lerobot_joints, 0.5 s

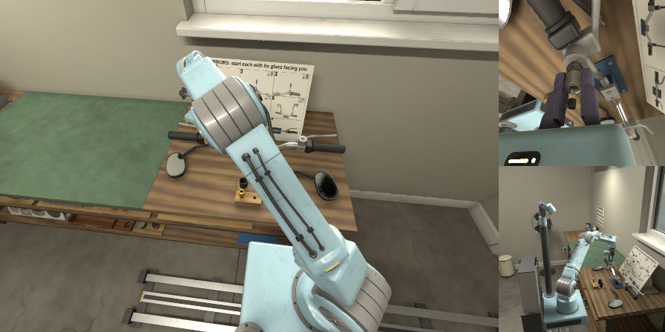R joints -56 47 -29 69 -1 81 111, 532 408 156, 0 0 -100, 95 -30 0, 17. Torso joints 490. Base. Camera 12 193 647, 58 7 -81, 12 -99 0
{"j1.pos": -55.6, "j2.pos": 47.2, "j3.pos": -28.9, "j4.pos": 69.5, "j5.pos": -0.8, "j6.pos": 81.3, "j7.pos": 110.7, "grip.pos": 23, "t1.pos": 490.0, "forward.pos": 0.0, "left.pos": 0.0, "turn_left.pos": 0.0}

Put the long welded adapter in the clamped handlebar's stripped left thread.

{"j1.pos": -60.2, "j2.pos": 48.7, "j3.pos": -38.4, "j4.pos": 70.9, "j5.pos": 5.9, "j6.pos": 83.1, "j7.pos": 140.1, "grip.pos": 0, "t1.pos": 490.0, "forward.pos": 0.1, "left.pos": -0.2, "turn_left.pos": 0.0}
